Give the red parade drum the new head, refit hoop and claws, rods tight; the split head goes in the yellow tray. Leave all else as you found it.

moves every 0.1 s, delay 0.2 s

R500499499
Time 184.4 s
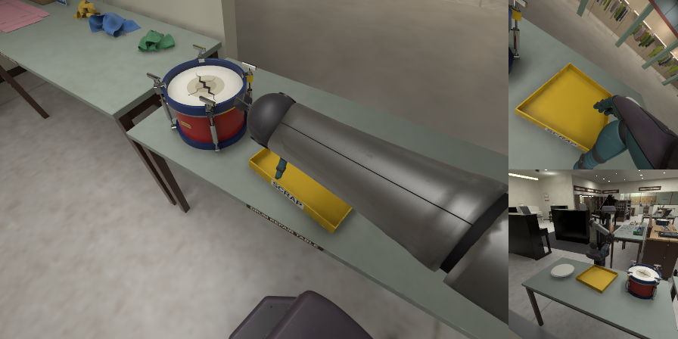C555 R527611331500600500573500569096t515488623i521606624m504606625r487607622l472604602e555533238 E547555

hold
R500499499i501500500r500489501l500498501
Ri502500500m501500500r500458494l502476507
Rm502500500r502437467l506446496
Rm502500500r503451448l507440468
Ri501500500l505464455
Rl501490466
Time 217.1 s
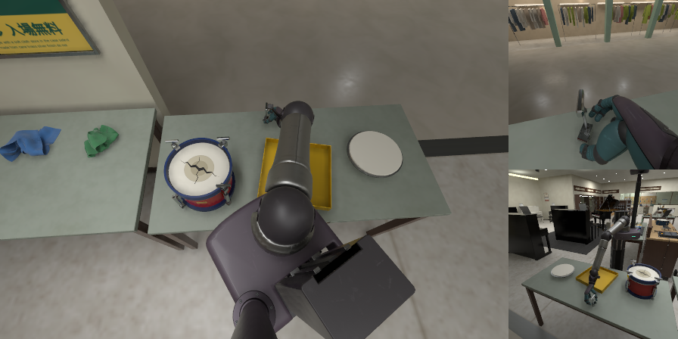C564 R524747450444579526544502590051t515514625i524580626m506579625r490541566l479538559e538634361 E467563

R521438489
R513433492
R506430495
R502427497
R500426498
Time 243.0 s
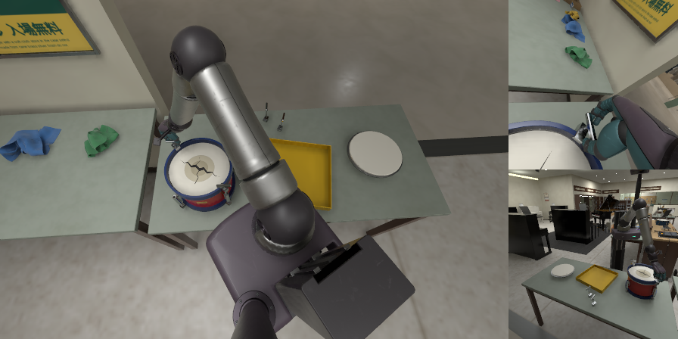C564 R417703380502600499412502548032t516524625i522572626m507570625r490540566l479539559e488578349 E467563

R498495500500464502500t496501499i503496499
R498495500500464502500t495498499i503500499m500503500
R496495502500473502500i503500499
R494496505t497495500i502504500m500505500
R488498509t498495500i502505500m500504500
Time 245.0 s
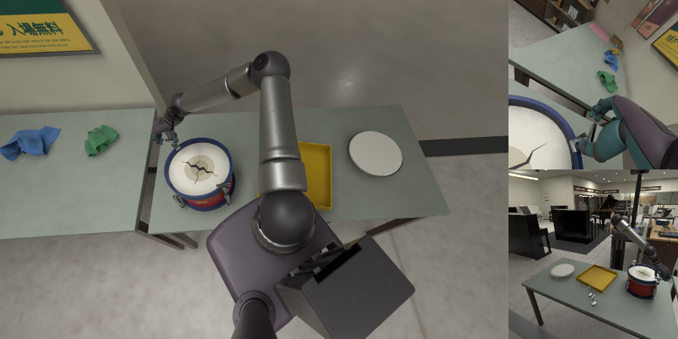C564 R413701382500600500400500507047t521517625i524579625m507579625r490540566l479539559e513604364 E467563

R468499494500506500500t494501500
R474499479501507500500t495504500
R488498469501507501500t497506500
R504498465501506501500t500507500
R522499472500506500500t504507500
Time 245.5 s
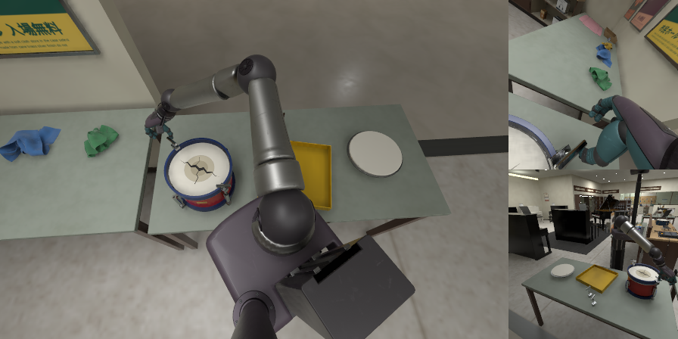C564 R403701384501600500401501516055t511509624i524579625m507579625r490540566l479539559e501600361 E467563

R534500484499506500500t507503500
R538500503499507500500t507499500
R534501520499507500500t505495501
R519500532500507500500t502493501
R503500536500506500500t499493501
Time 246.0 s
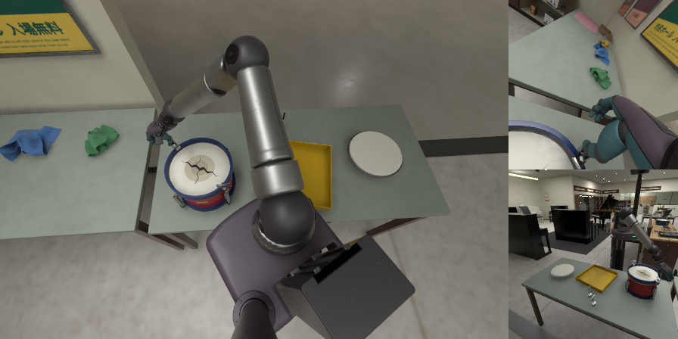C564 R411700378500600500403500524043t517521624i524579625m507579625r490540566l479539559e502588358 E467563

R485499530500506500500t496494500
R473499520500506500500t495497500
R468499501500506500500t494501500
R470499484501506500500t495504500
R483499471501506500500t498507499
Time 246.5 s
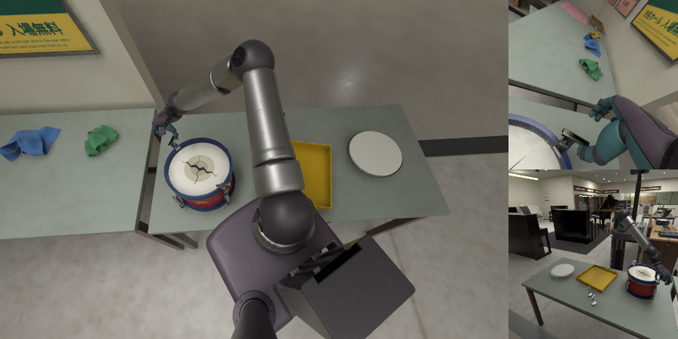C564 R408701389500600499405500532056t517508625i524579625m507579625r490540566l479539559e498593359 E467563

R498499465501507500500t501508500
R517499469500507500500t505507500
R531499479500507500500t507503500
R538499498500507500500t506499500
R537499515500507500500t504496501
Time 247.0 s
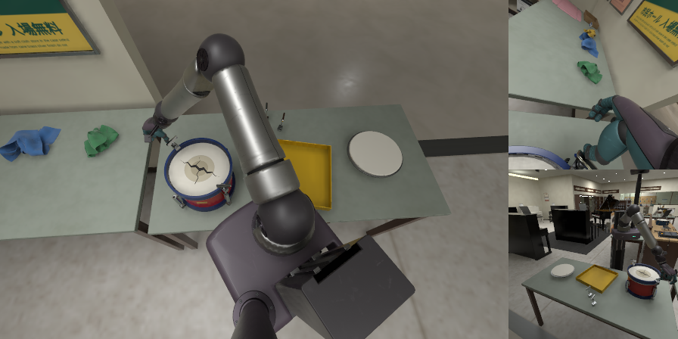C564 R405701379500600500408500540045t512519624i524579625m507579625r490540566l479539559e483579348 E467563

R524500529500507500500t501494501
R509500536500506500500t499494501
R491500533500506500500t496494500
R477499525500506500500t495497500
R469498508500506500500t495501500
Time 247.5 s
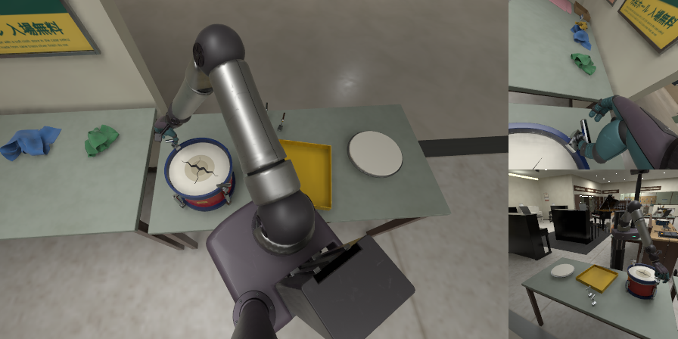C564 R414701386500600500412500548051t520513625i524579625m507579625r490540566l479539559e487580351 E467563

R468498491500506500500t496504500
R478499475500506500500t498506500
R491498466501506501500t501508500
R510498467501507501500t505507500
R526499474500507500500t507503500e470477461
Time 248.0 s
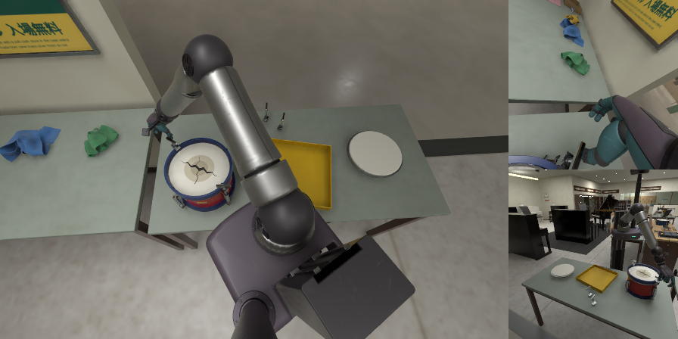C564 R404701386501600499417501555053t508511624i524579625m507579625r490540566l479539559e474579343 E467563

R537499491500507500500t506498500e488484478
R539499508500507500500t504496500e503491496
R530499525500507500500t501494500e514500512
R516500535500506500500t499494500
R496500534500504500500t496495501
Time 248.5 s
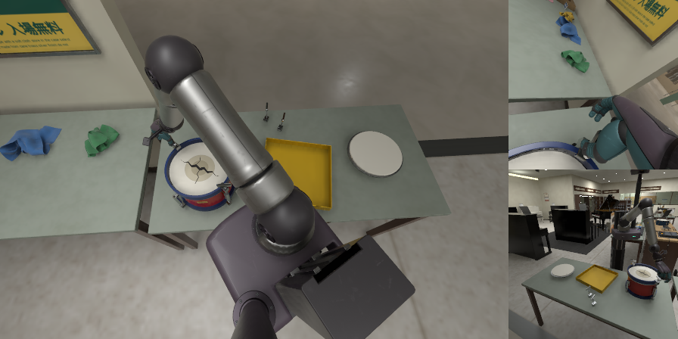C564 R413700382500600500422500563045t519519624i524579625m507579625r490540566l479539559e469573335 E467563

R481499528
R475498513t498500500
R478497499t499502500
R486489494
R495479495
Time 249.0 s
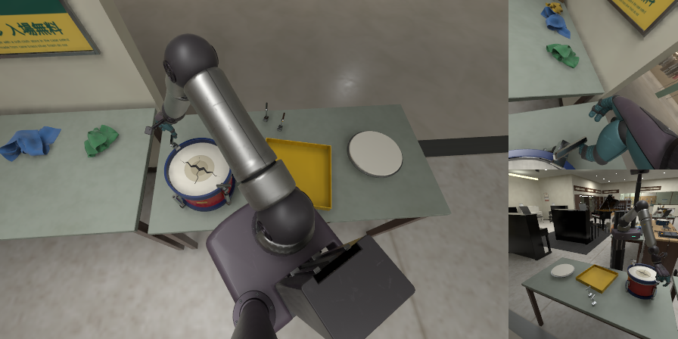C564 R410701392500600500425500566051t516513624i524579625m507579625r490540566l479539559e472578340 E467563

R501479499
hold
R502494500
hold
hold
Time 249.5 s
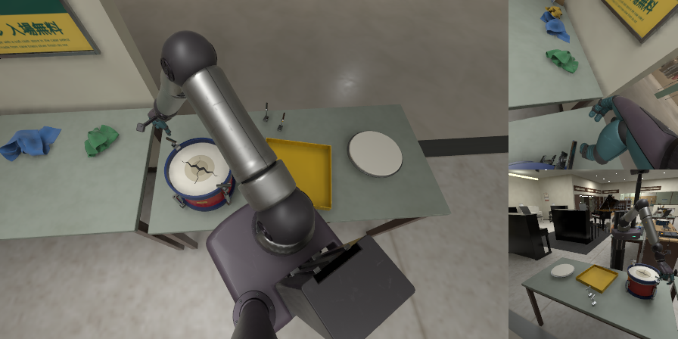C564 R407695391500600500425500566050t515515625i524579625m507579625r490540566l479539559e473574339 E467563

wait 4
R502499500
hold
hold
hold
R513501497492501504500
R524502495485501508500
R535503495478502513500
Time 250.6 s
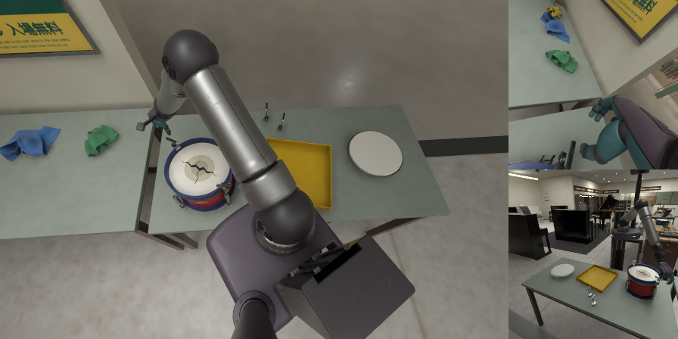C564 R408695391500600500425500566050t515515625i524579625m507579625r490540566l479539559e475575341 E467563

R539502495475501516500
R535502495474501518500e619569548
R527506494475501519500e605580532
R516513494476502519500e580588519
R505522493478502518500e559593509
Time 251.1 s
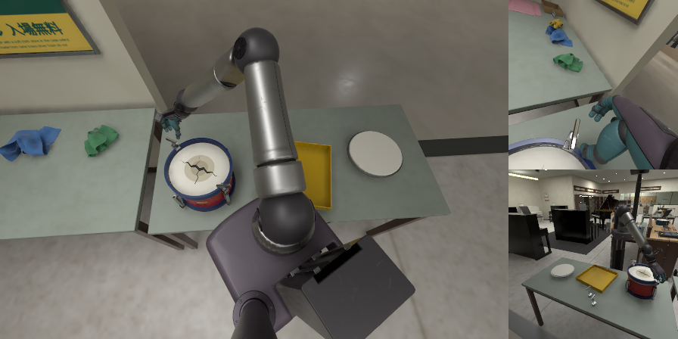C564 R419698387483594470426508566050t515515625i524579625m507579625r490540566l479539559e517593361 E467563

R497525492484502514500e535579502
R494523490490501509500e516554499
R492520488e501530499
R493517488t500501500i499499500m500499500e495519500
R493514489t500505500i499495500m500495500e494511500
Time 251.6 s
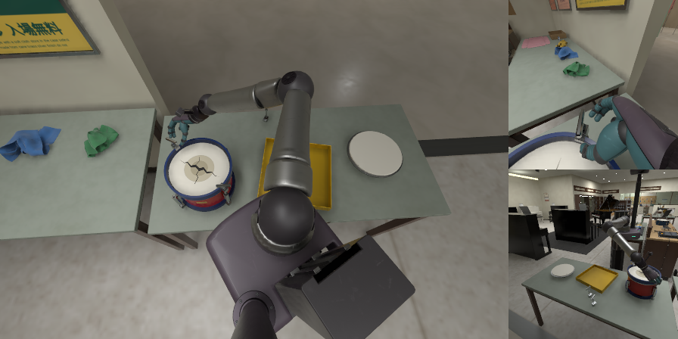C564 R420705383465579450425509566050t515515625i524579625m507579625r490540566l479539559e531621364 E467563

R495511492
Rt500505500i500496500m500495500
R499504497t500504500i500496500m500495500
R500501498t499504500i500496500m500495500
Rt499504500i500496500m500495500
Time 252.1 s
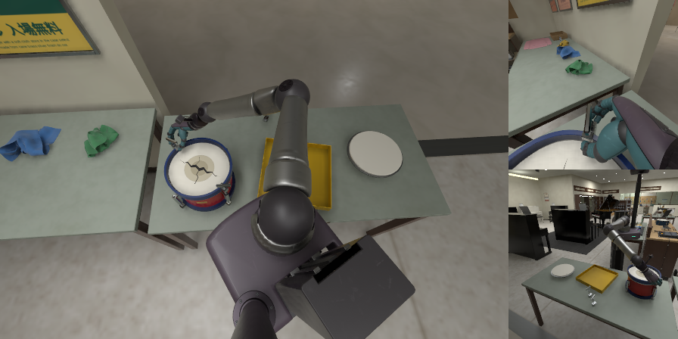C564 R417710380465578449425509566039t516520625i523574625m507573625r490540566l479539559e530624364 E467563

Rt500505500i500496501m499500500
Rt500500499
Rt500504499i500499500m500497499
Rt501511498i500496498m500493498r500500498l500501499
Rt501517496i499493497m500490497r500500497l501500497
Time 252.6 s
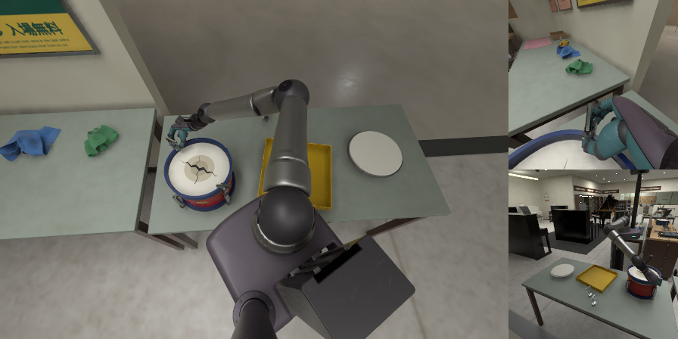C564 R417710380465578449425509566033t515522624i524570626m506571626r490540566l479539559e529624364 E467563

Rt501518496i499492498m500490497r500500497l501501497
R500499499r500500497
Rr500500497l501500498
Rr500500497l500500498
Rr500500497l500500498
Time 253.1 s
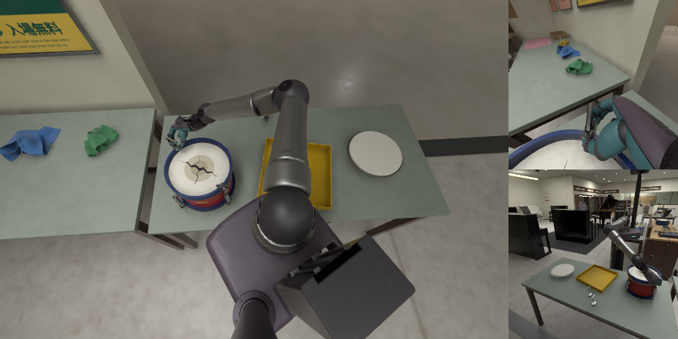C564 R417710380465578449425509566031t515524624i523569625m507570625r490540561l479540556e529624364 E467563

hold
Rr500501497l500501498
hold
R500499499501500501500
R500499499502500503500r499501499l500501499
R500498499504500504500
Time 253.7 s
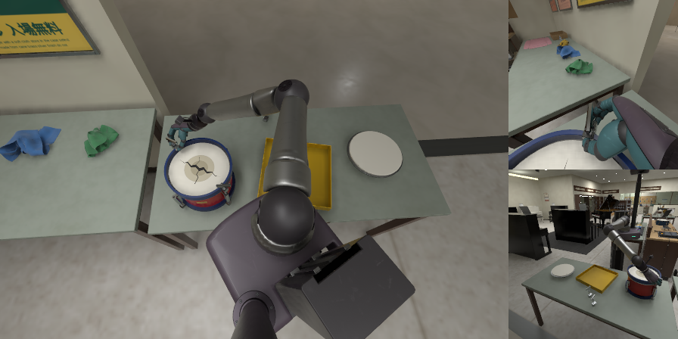C564 R417710380465579449425509566031t515524624i523569625m507570625r490541557l479541552e529624364 E467563

R500497499504500504500
R500495499503500504500r500501499
R500491499
R500487499
R500480499
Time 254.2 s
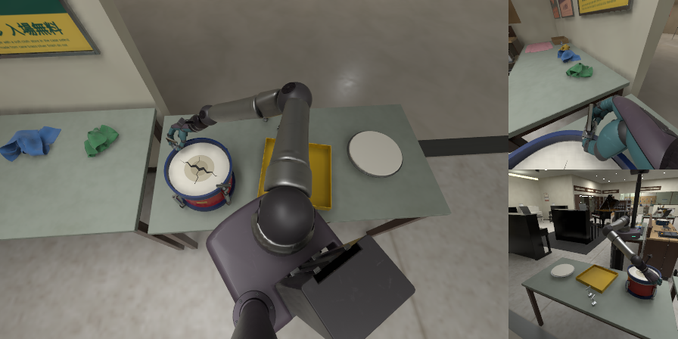C564 R417709380461579452425503566031t515524624i523569625m507569625r490542556l478542551e532626363 E467563

R500476499
R501480499
hold
hold
hold
